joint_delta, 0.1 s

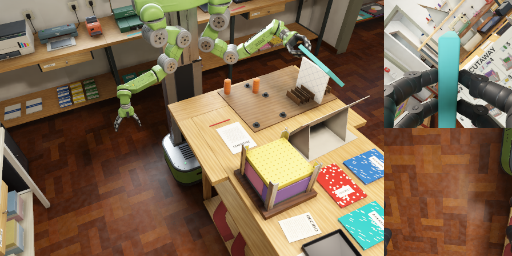R joints 80 -68 92 58 154 89 -17, 128 -473 806, 2 -14 -99, 0 99 -14, 126, tips 18 -74 147, 18 74 147, -18 74 147, -18 -74 147. L joints 56 -27 78 83 86 -82 26, 511 464 1266, 100 0 -7, -5 -68 -73, 16, tips 18 16 145, 18 -16 145, -18 -16 146, -18 16 145. Torso joints 745. Base. Camera 1530 -565 2070, -67 25 -70, 40 92 -6

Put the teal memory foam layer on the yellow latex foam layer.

R500501500499500500499500t500500500i500500500m500500500r500500500 L407470506546396539500485t500494498i500509496m500508497r500490497 B500500500
